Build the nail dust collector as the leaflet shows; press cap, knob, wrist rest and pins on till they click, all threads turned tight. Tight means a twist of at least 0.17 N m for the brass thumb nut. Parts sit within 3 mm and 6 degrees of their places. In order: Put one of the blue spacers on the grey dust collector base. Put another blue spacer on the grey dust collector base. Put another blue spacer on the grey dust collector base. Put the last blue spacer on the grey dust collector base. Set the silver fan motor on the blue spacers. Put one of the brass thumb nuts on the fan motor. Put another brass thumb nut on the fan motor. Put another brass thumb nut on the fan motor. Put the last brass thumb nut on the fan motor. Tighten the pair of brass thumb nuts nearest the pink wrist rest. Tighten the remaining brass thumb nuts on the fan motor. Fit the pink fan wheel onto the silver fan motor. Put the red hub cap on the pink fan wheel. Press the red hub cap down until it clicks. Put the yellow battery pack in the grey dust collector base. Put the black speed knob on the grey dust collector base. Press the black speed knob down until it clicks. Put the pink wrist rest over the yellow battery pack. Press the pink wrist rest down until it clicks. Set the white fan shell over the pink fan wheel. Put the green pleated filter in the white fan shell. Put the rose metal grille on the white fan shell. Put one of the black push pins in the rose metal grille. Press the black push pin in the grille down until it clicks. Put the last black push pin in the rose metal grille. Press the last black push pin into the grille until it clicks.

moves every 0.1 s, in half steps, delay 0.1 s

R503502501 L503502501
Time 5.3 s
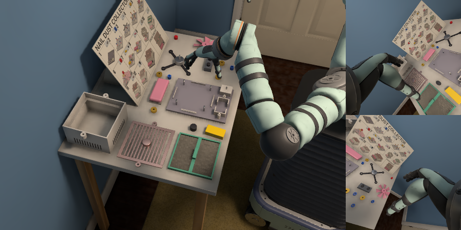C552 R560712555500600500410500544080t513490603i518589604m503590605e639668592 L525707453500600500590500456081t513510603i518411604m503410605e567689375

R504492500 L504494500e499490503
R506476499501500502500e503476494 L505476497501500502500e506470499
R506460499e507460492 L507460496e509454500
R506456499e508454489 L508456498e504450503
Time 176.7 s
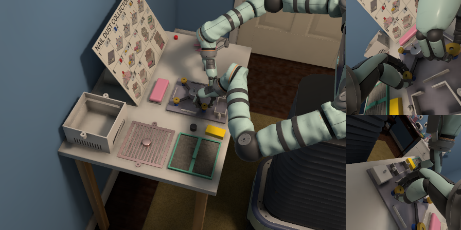C552 R539780505500600500507500400019t512523604i520555606m506555605e598721561 L532780479501600500600499495020t513480605i520448606m505446605e560736403

R502500499500514500500t501510497i499493498m500495498 L504502498500514500500t501489497i499504498m500503498
R503502501502554499500 L504502500500556500500t501486497i499507498m500506498
R503502501503590501500t501511497i499492498m499494498 L504502500501590502500t501487497i499507498e483454434
R503502501501600502500t502512497i499491498 L504502498501600502500t500486496i499508497m500506498
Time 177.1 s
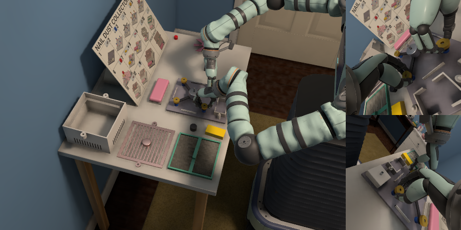C552 R539780505501600501480501402017t512524604i520554605m506554605e600720564 L532780479500600499595499468017t513476604i520448605m505446605e559734399

R503502501498598501500t502513496i499490497m499493497e519472531 L502502499500600500500m499507497
R504502500498596501500t503514496m500493497e520510516 L502502499501600497500i498509497
R504502498500598500500i498490497 L504502498501600497500
R502502499500600500500 L501502497502598499500
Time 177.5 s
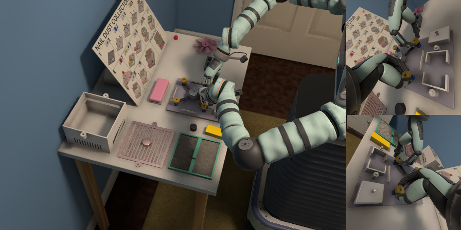C552 R539780505501600501419502441016t511525604i521554605m505554605e606717571 L532780479500600499547499412016t513476604i520447605m505446604e556723388

R502500499499600503500 L501500497502598499500
R502500499499604503500 L499500498502600499500
R502502499501608502500 L499500498502606499500
R501500497503586501500t502507498i499495499m500497499 L502500499504588500500t499494498i499504499m500503499
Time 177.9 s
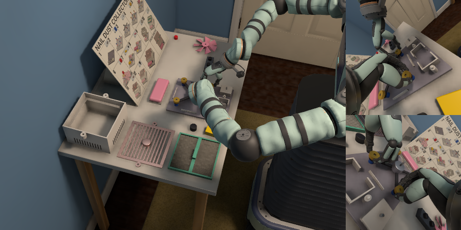C552 R539780505501600499401501514016t512524604i521554605m505553604e605727566 L532780479500600499475499403016t514476604i520447605m504446604e553718391

R501500497503544501500t499500500i500501500m500501500 L503500501503546501500t499500500i500501500m500501500
R502500499503490501500t500499500 L501500502500490500500t500501500i500499500m500499500
R500502500500434500500t501499500i500502500m500502500 L500500500498432501500t500501500i500498500m500498500
R500502500500404500500t501499500i500502500m500502500 L500502500498404501500t500501500i500498500m500497500
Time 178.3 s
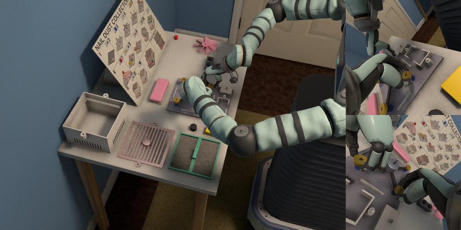C552 R539780505501600500405501530020t511522604i521555606m505554605e603731559 L532780479500600500459500409020t514478604i520446606m504445605e553721397

R502500499501400502500t500498500i500503500m500503500 L500502500500402500500t500502500i500498500m500497500
R502500499500404500500t500497500i500504500m500504500 L503502501502406499500i500498500e505496472
R503502501499404498500m500503500 L504502500503408501500i500498499e516534482
R503502501497406499500t500499500i500503500e482436512 L502500499501406502500t500502500i500497500
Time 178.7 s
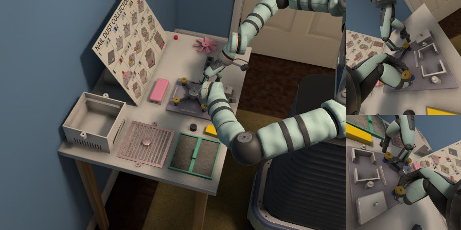C552 R540780505501600501410502457026t512520604i521558606m505558605e607723570 L532780479500600499530499405024t513479604i520443606m504442605e554717388

R500500500498408501500m500501500 L500498500501406502500m501499500
R498498501498408501500t501500500i499501500 L498500501501406502500t499502500
R500498500497404499500 L500500500499402503500i500499500m501499500
R502500499500396500500t501499500 L502502499498394501500
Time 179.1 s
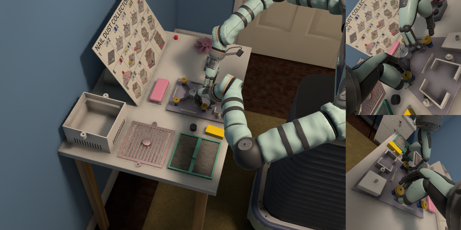C552 R539780506501600501459502409028t512519604i520560606m505559605e603715570 L532780479501600500585499448028t513481604i520441606m505441605e557727391

R503500496498408501500t500504500i500494499m500496500 L502502499498408501500t500496500i500505499m500504500
R503498496497450499500i500494500 L502502499498454501500i500506500
R504500498500488500500 Lt500496500i500505500m500504500
Rt500504500i500496500m500496500 Lt500501500i500504500m500504500
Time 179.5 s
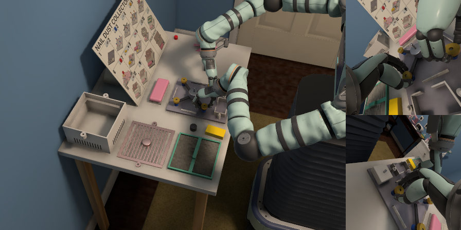C552 R539780505500600500509500400022t513522604i520556605m505556605e597720560 L532780479500600500600500496022t513479604i520445605m505444605e560735402

R502502499t500499500i500494499m500496500 Li500505500m500504500
Ri500494500m500496500 Li500501500m500505500
Rt501504499i500498499m500499499 Lt500495499i499502499m500501499
R503502501500518500500t501512497i499496498m500497498 L504502498500518500500t501488498i499505498m500503498
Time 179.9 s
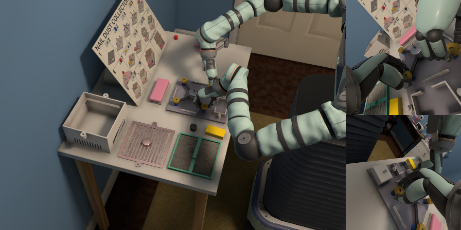C552 R539780505500600500508500400020t513521604i520553606m505554605e597720560 L532780479500600500600500496021t513480604i520446606m505446605e560735403

R502502504500560500500t501518495i498494497m500495497 L504502500500560500500t501483496i499508498m500506497
R502502504502592499500t501514496m500495498 L503500501500590500500t501487497i499507498m500506498e482454437
R501502502500598500500i498492498m499493498 L503500501501598502500t501487496i499509497m499507497
R503502501498594501500t502513496m499492497 L502502499500594500500i498509497
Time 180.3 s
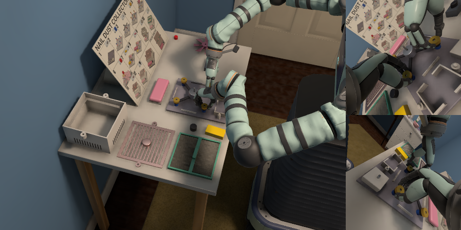C552 R539780505501600501469501405017t513525604i520554605m506555605e602717567 L532780479500600499591500458017t513476604i520446606m506446605e558730394

R504502498498590501500t501513496e518502516 L504502498499592498500
R504502498500590500500i499491497e524554503 L504502498501592497500
R503502501501594502500 L504502498502592499500
R501500502499596503500 L501500497502592499500
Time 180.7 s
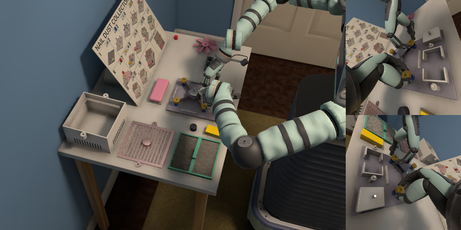C552 R540780505502600500411502454017t512525604i520553605m505555605e606718571 L532780479500600499534499406016t513476604i520446605m504447604e555720387

R501500502499598503500 L499500498500594500500
R500502500501604502500 L501500497500602500500
R502500499503594501500t501509498i499495499m500495499 L502500499502596499500t499492498i499506498m501504499
R502500499503556501500t500502500i500499500m500499500 L503500501503558496500t499498500i500502500m500501500
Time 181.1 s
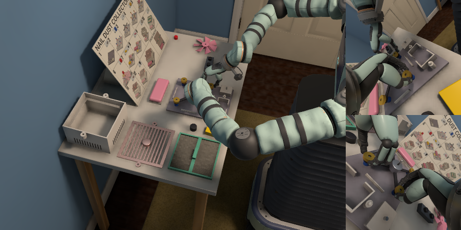C552 R539780505501600499402501518017t512524604i521553605m505554604e605730563 L532780478499600499471499404016t514475604i520446605m504447604e553719393

R502500499503508501500t500499500i500501500m500501500 L504500500499506498500t500501500i500499500m500499500
R503502501500450500500i500502500m500502500 L503500501498448501500t500501500i500499500m500499500
R502502499500410500500t500499500i500503500m500503500 L500502500498410501500t500502500i500498500m500498500
R500500500500402500500t500498500i500503500m500503500e518448554 L502502499500404500500t500502500i500498500m500497500
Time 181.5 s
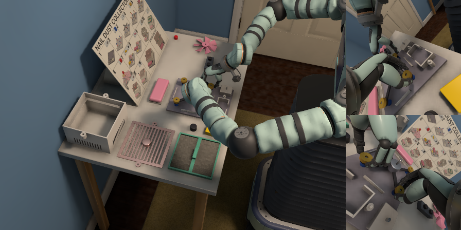C552 R539780505501600500403501526020t513522604i521554605m505556605e604731562 L532780479500600500464500407020t514477604i521444606m504445605e553720395

R500500500498406501500t500498500i500503500 L504500500503408501500t500503500i499497500m500497500e499474473
R502500499497406499500i500503500 L505502502502412499500t500502500e515528481
R502502499497406499500t500498500m500501500 L503502501500408500500i500497500m500498500e525566491
R500500500498408501500i499502500m500501500 L497500499501406502500t499501500
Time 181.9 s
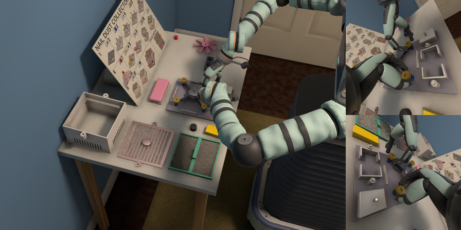C552 R540780505502600501415502447025t512520604i521558605m505558605e607721570 L532780479501600499540499409026t514480604i520441606m504442605e554718387

R498498501498408501500m500501500 L497500499502406504500m501498500
R498496501498406501500 L500500500499404503500t499501500
R500498500498400501500m500501500 L500502500498398501500
R503500496497398499500t500502500i500498500m500498500 L500502500498398501500t500499500i500504499m500502500
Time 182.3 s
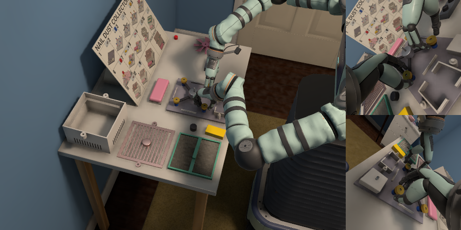C552 R539780506501600502470502405028t512519604i520560605m505559605e603717568 L532780479500600500591500458028t513481604i520439606m505440605e558730392

R503500496497434499500t500505500i500495500m500496500 L502500499498434501500t500496500i500507499m500504500
Lm500504500
Rt500504500i500495500m500496500 Lt500499500i500504500m500504500
Rt500501500i500495500m500496500 Lt500502500i500504500m500504500
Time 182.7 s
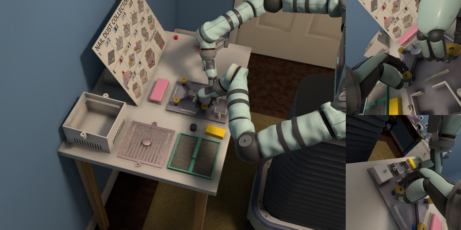C552 R539780505501600500508500400021t512523604i520556605m505556605e597720560 L532780479500600500600500496022t513479604i520446605m505444605e561737402

Rt500499500i500499500m500496500 Lm500504500
Rt501502500i500498500m501500500 Li499499500m500505500
R502500499500506500500t501510498i499496499m500498499 L502502499500506500500t500499500i499500500m501500500
R503500501501542502500t502516496i499493498m500495498 L503502501500542500500t500494499i499502499m500501499e485474467
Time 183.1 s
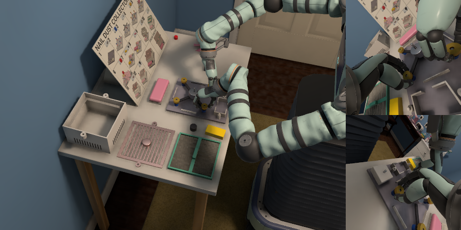C552 R539780505501600500508500400020t512522605i520555606m505554605e597720560 L532780479500600500600500495021t513481604i520446605m505447605e561737403

R503502501501584502500t502517495i499492497m500494497 L504502500500584500500t501490498i499505499m500503498
R503502501501598502500t503517495i499490497m500492497e528462551 L504500498500600500500t500492498
R503500501499594503500t503516495i498490497 L504500498501598502500t500492499
R505502497498590501500e516488521 L504502498502594499500t500491498i499506498m500505498
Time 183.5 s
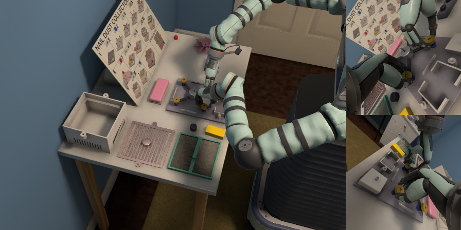C552 R539780506500600501451501413016t511525604i521554605m506554605e603716569 L532780479500600499580500440019t513478604i520447605m505447605e558730392

R507502496497592499500e526546506 L504502498501596497500t500490498i499507498m500506498
R504500498498594501500e523566492 L504502498502596499500t500488497i499509497m500507497
R502500499501598502500 L501500497502598499500t500487496m500508497
R502500499501602502500 L498500496500600500500
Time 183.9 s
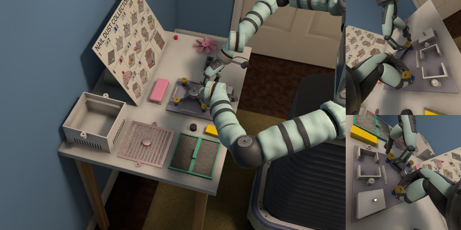C552 R540780505501600500406501465016t510525604i520554605m506554605e607721571 L532780479500600499521499402018t513477604i520447605m506447605e555720387

R502500499501604502500 L499500498502604499500m499507497
R501500497503600501500t504512497i499493498m499494498 L502500499502602499500t500491497i499507498m499505498
R499500498503566501500t501504499i500497499m500498499 L502500499504566498500t500497499i500502499m500502499
R500500500503520501500t499500500i500501500m500501500 L503500501502520499500t500501500i500499500m501499500
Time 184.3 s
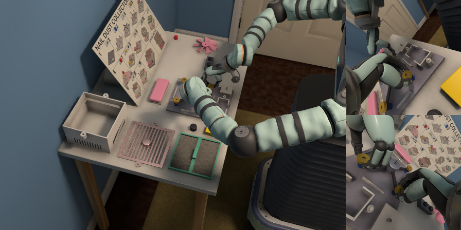C552 R540780505500600499405501531016t511524604i520554606m505553605e604732560 L532780479499600500455500411017t513477604i520447605m505447605e553721397

R502500499502460499500t500499500i500502500m500502500 L503500501498460501500t500501500m501498500
R502502499502414499500t500499500i500503500m500503500e515456558 L502500499498412501500t500501500i500498500m500497500
R503502501501400502500t500499500i500503500m500503500 L502500499500400500500t500502500i500497500m500497500
R501500502500402500500t500496500i500505500m500505500 L503502501500404500500t500503500i500496500m500497500e500474466
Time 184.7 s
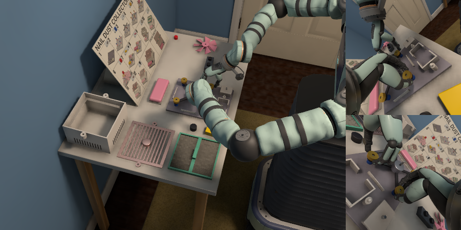C552 R539780505500600500400500501021t511522605i520556605m505556605e605729564 L532780478499600499486499401022t513479604i520445605m506445605e553719392

R501500502499404498500t501496500 L505502502500408500500t500501500i500497500e515526478
R501502502499404498500 L503502501502404499500i500497500m500497500e526564488
R501502502498404501500t501499500m500501500 L499502498503400501500
R498498501498404501500t501500500 L499500498501400502500t500500501
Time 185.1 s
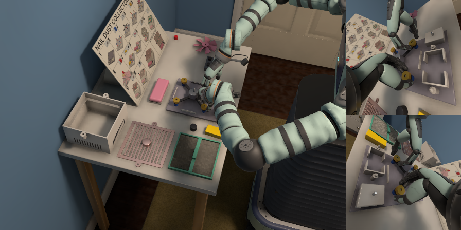C552 R540780505501600501425501434029t512518605i520561606m505560605e606719571 L532780479501600500555499416027t513481604i520441605m506442605e556723387

R498498501498402501500 L497500499499400503500
R502500499497398499500i500499500 L499502498498396501500
R504500498497400499500t501504500i500496500m500497500 L502502499498398501500t500497500i500502500m499502500
R503500496498438501500t500506500i500494500m500495500 L502500499497438504500t500494499i500504500m499504500
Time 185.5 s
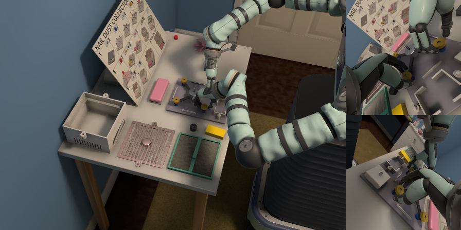C552 R539780505500600500490500401029t512518605i520560606m505560605e601719566 L532780479501600501598499478028t513481605i520440605m506441605e560735396

Ri500494500 Lt500494499i500504500
Rt500505500i500494500m500495500 Lt500497500i500504500m500504500
Rt500500499i500494500m500495500 Lt500501500i500504500m500504500
Rt500502500i499498500m500499500 Li500504500m500499500
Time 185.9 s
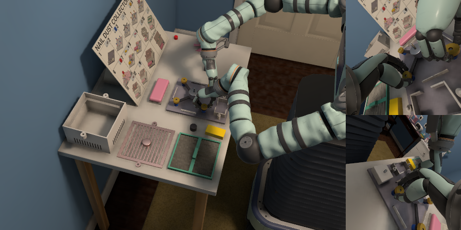C552 R539780505500600499508499400020t512523605i521555606m505556605e598721561 L532780479499600500600501495021t513478604i520444605m505444605e562739402

Rt501508498i499496499m500498499 Li500505500
R501500502500508500500t502515496i498494497m500495497 L502502499499508498500t500499500i499500500m500501500
R501502502502546499500t502518494i498492497m500493497 L502504499499548498500t500494499i499502499m500503499
R501502502502586499500i498491497 L504504500499590498500t500491498i499502499m500505499
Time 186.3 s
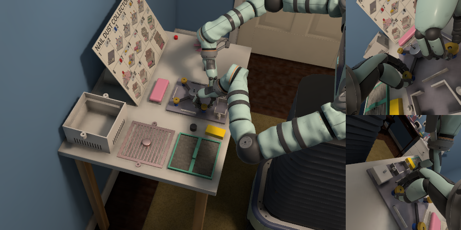C552 R539780505500600499505499400018t513524605i520554606m505555605e598721561 L532780479500600500600500493021t513479604i520447606m505444605e562738402

R503500501503598501500t501516495i498490497m499492497 L504500498501604497500t500491498i500504499
R503502501501596502500 L503500496502604499500t500491497i499505498m500505498e482442446
R504502498498594501500e515490519 L501502497502602499500t500490497i499507498m500507498
R504502498497594499500e519532506 L501500497502600499500t500489497m500508497
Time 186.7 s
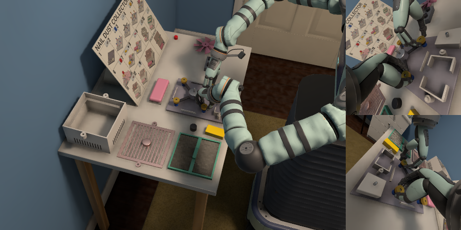C552 R540780505501600501435502424017t513525604i520554606m505555605e604715570 L532780479500600498563499422017t514475604i520447605m505445605e558729389

R503502501498596501500 L501500497502600499500t500487496i499508497
R501500502499598503500 L501500497500602500500m500508497e488482520
R500500500501600502500 L499500498500604500500i499507498
R500500500501604502500 L499500498502610499500t499487496
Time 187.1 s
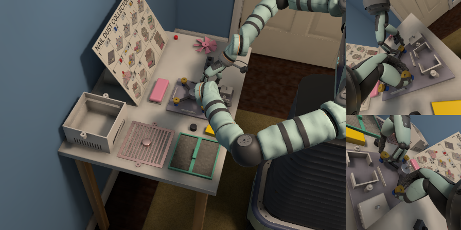C552 R540780505501600499403501477016t513525604i520554606m505555605e606723569 L532781478499600498502498400016t514475604i520447605m505445605e554720389

R501500502501594502500t500510497i499493498m500495498 L501498497504600498500t499492498i499505499m500505498
R501500502503556501500t500503500i500499500m500499500 L502498499502562499500t500498500i500501500m500501500
R503500501503508501500t500500499i500501500m500501500 L501500502500510500500t500501500i500499500m500499500
R503500501501452502500t501500500i500502500m500502500 L501500502498446501500t500501500m500499500
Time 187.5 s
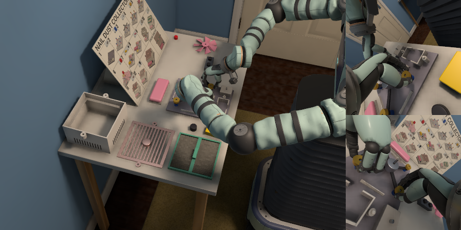C552 R539780505501600499408501539018t512524605i520553606m505555605e603732559 L532780478500600500440500420017t514476604i520447605m505445605e554723401

R500502500500412500500t500499500i500503500m500503500 L498500501498404501500t500502500i500498500m500498500
R500502500500402500500t500498500i500503500m500503500e517448552 L500500500500394500500t500502500i500498500m500498500
R501500502500404500500t499496500i500505500m500504500 L500502500502396499500t500503499i500498499m500497499
R503500501499402498500m500502500 L503502501502398499500t500502500i499498499m500498500e512514475
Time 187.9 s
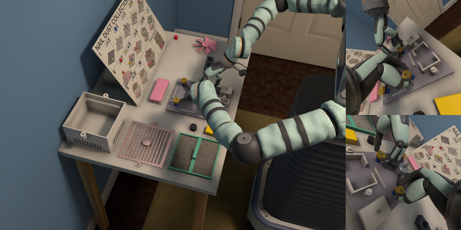C552 R539780505501600501402501479024t513521605i520557606m505558605e606725567 L532780478500600498503498400023t514478604i521444605m505442605e554720390

R502502499497402499500t500498500 L503502501501398502500t500501500i500499500
R500500500496402502500 L500500500501394502500t499501500i500498500m500499500
R498496501498404501500 L500500500501392502500t499501500
R497496499498400501500m501501500 L500500500499390503500
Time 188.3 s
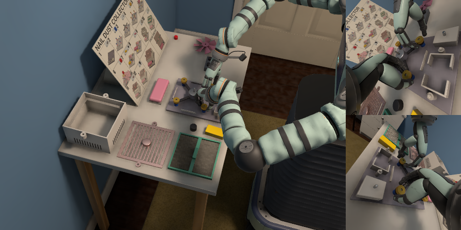C552 R540780505501600502441502419029t513519605i520561606m505560605e604715571 L532780478502600499572498431026t514480604i520442605m506440605e557726388

R499498498496396500500 L500500500499386503500i500499500
R504500498496420500500t500506500i500494500m501495500 L502500499499412503500t499496501i500503501m500504501
R504500498498464501500m500495500 L504502498496460502500
Ri500493500 Lt499499500i500504500m500505500
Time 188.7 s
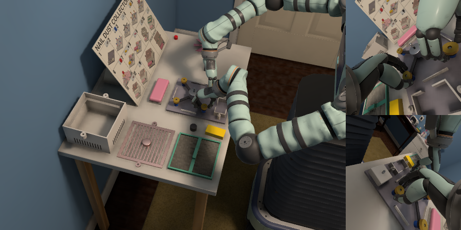C552 R539780505501600500501500400024t513521605i520558606m506558605e599720562 L531780479501600501600499494025t513480604i520442605m506442605e561737401

Ri500493500m500495500 L501502497498500501500t500502500i500506500m500506500
Rt500500499i500498499m500495500 L502502499500502500500i500506500m500506500
Rt500503499i500497499m500499500 Li500505500m500505500
R502500499t501510498i499495498m500498499 Lt500496499i499502499m500502499
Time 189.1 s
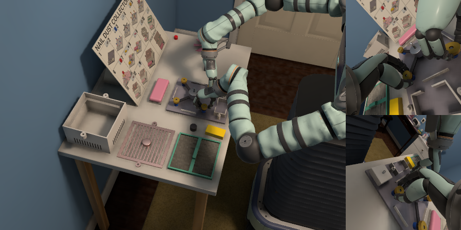C552 R539780505500600500501500400020t513522605i521554606m506554606e598720561 L531780478501600500600499494021t513481605i521447606m506447606e561737402

Rt501516496i499492498m499496498 Lt501489498i499504498m500504498
Rt502519494i498490497m499494497 Lt501484496i498507497m499506496
Rt503525490i498486495m499490495 L504500498t502477493i498512496m499511495
Rt504528488i497484494m500488494 Lt503473489i498514494m499513493
R504500498500520500500t504529488i497483494 L502498499501522502500i498515494
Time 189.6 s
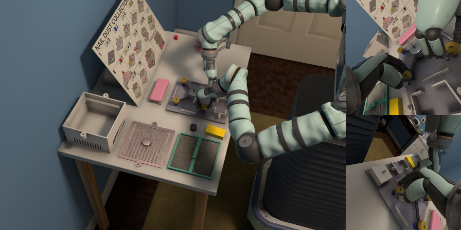C552 R539780505500600500501500400016t512524604i521554606m505553605e598719562 L532780478501600500600499494017t512477604i520447605m505448605e561737402

R504500498501554502500 L502498499501562502500t504472489i497516494m499514493
R502500499501576502500 L504498500500590500500
R502500499500582500500 L504498500500598500500
R502500499498582501500 L504500498500598500500e481444456
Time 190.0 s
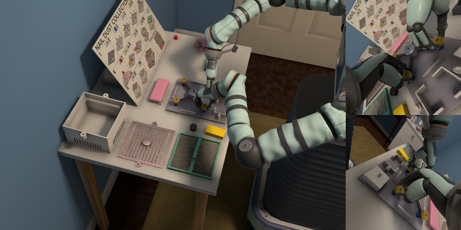C552 R539780505500600501467501406015t510525604i521552606m506553604e602717567 L532780478500600499590500456015t512476604i520447605m503449604e559732393

R504500498498580501500t507529487 L502500499502596499500
R504500498500576500500 L502500499501592497500
R502500499500574500500 L502500499502586499500
R500498500499570503500t510529487m498487494 L502498499502580499500i497518493m502512495
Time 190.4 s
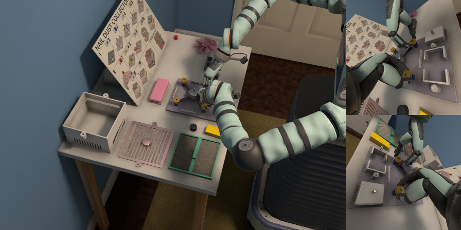C552 R540780505501600500424501435015t509525604i521552605m506553605e604714571 L532780478500600499546499411015t513476604i520447606m503450604e555721387

R500498500501566502500 L502498499500578500500
R500498500501562502500 L504500498501572502500t499473489m501511495
R500500500501556502500 L504498500503566501500
R500500500502550499500t511529487m500488495 L504498500500560500500t496473488m500510495
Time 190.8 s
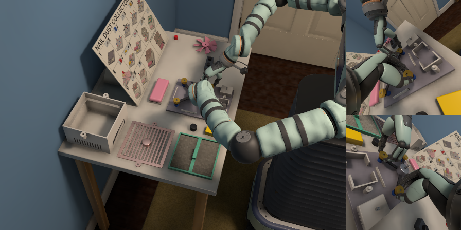C552 R540780505500600500401500486014t509525604i521552606m504553604e605721568 L531780478500600500482500402015t517476604i519446606m505451605e554720391

R501498502502546499500 L504500500500554500500
R501498502502534499500 L504500500500538500500
R500500500t513529487i496484493 L504498500500518500500
Lt494473489m500508496
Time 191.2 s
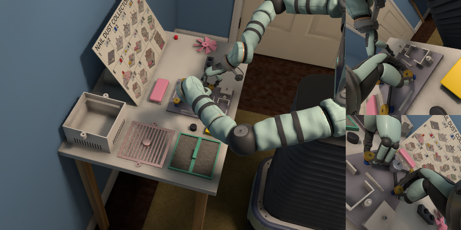C552 R540780505500600499401500516014t508525604i522552606m504552604e602725564 L531780478500600500448500414015t517476604i518446606m505452604e553722399

R501500502501502502500
hold
R500500500
Rt514530487i495483493m501492496 Lt494472488
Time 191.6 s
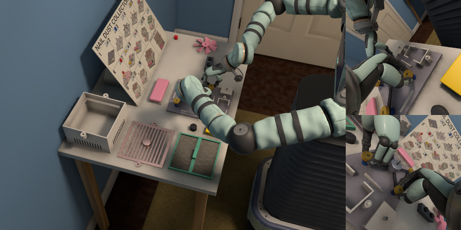C552 R540780505499600500402499519013t509525604i522552605m504551604e603726563 L531780478500600500445500417015t516477604i518446606m505452604e553722400

R502500499500500500500 L502500499
hold
Lt493472488
hold
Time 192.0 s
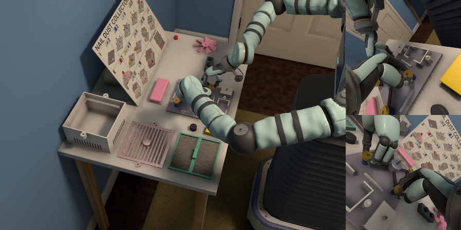C552 R540780505499600499402499519014t510525604i522552606m505551604e603726564 L531780478500600500444500417015t515477604i518447606m506452604e553722400

Rt509519494i496489496m500495498 Lt495483494i500511496m500505498
Rt502503500i499498500m500499500 Lt500497500i500502500m500501500
Rt500499500i500501500m500501500 Lt501501500i500499500m500499500
Rt500499500i500501500m500502500 Lt501501500i499498500m500498500
